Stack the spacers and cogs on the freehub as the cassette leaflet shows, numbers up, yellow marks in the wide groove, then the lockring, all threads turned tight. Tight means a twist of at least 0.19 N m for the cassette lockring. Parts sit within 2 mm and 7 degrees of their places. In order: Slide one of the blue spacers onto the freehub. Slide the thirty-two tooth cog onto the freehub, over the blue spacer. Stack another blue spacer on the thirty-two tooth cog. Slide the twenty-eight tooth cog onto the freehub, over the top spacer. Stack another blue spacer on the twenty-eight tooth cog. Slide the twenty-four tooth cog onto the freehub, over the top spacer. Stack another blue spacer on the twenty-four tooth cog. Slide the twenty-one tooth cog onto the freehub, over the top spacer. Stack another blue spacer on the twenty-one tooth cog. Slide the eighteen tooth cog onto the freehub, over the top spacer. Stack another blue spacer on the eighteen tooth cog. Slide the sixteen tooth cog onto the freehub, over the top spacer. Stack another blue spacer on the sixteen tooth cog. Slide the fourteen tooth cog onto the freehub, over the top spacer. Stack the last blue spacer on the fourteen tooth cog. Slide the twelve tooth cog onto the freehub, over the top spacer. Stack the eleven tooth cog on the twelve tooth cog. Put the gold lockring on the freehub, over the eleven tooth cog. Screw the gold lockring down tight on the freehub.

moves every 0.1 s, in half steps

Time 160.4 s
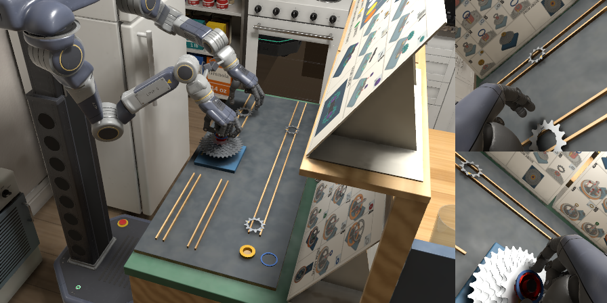C537 R504698536494600502595506469023t517521607i517572608m506545565r490542557l479541552e419690539 L525708599501600499405501531075t515498624i524408625m506408625r490460566l479461559e455663673

R496500499497500492500
R496500499497500492500
R498500498499500494500
R498500498499500496500
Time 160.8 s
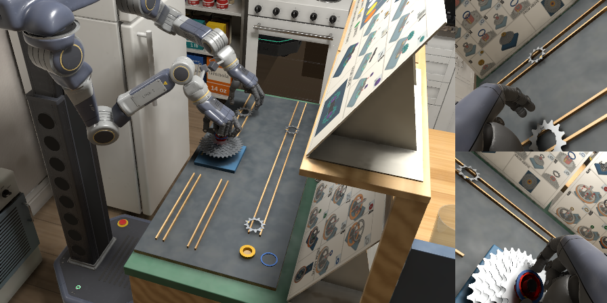C537 R504699536499600500595501469023t517521607i517572608m506545565r490542557l479541552e416691537 L525708599501600499405502531075t515498624i524408625m506408625r490460566l479461559e455663673

hold
R498500500
hold
hold
R498508500
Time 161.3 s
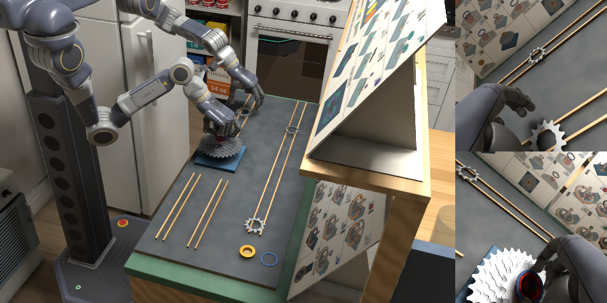C537 R504699536500600500595500469023t517521607i517572608m506545565r490542557l479541552e415692536 L525708599501600499405502531075t515498624i524408625m506408625r490460566l479461559e455663673

R498516498t499503499i500497499
R496512498t500501500i500499500
Rt500499500i500501500
Rt500497500i500502500
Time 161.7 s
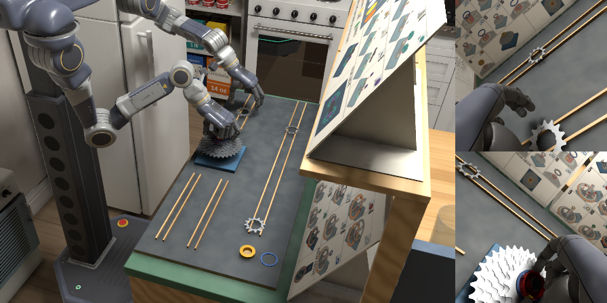C537 R504701536500600500595500469023t517521607i517572608m506545565r490542557l479541552e414692535 L525708599501600499405502531075t515498624i524408625m506408625r490460566l479461559e455663673

Rt500496500i500504500
Rt499495501i499506500m500499503r500500502l500499502
Rm500499506
Rm500499507r500499506l500498505
